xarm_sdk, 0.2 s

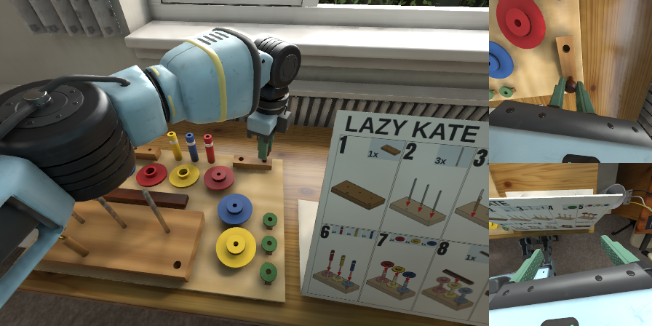R 320 -418 342, 0 0 -100, 0 -100 0, 110. L 612 -73 61, 0 0 -100, 87 -49 0, 20. Base. Head -3 46. Camera 242 -4 408, 69 -3 -72, -5 -100 0
right.set_servo_cartesian([320.0, -417.7, 342.4, 180.0, 0.0, 0.0])
right.set_gripper_position(850)
left.set_servo_cartesian([612.3, -72.6, 61.0, 180.0, 0.2, 60.4])
left.set_gripper_position(158)
base.move(0.0, 0.0, 0.0)
head.move(-2.8, 46.3)

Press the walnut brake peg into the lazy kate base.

left.set_servo_cartesian([610.3, -71.5, 78.0, 180.0, 0.2, 60.4])
left.set_gripper_position(68)
base.move(0.0, 0.1, 0.0)
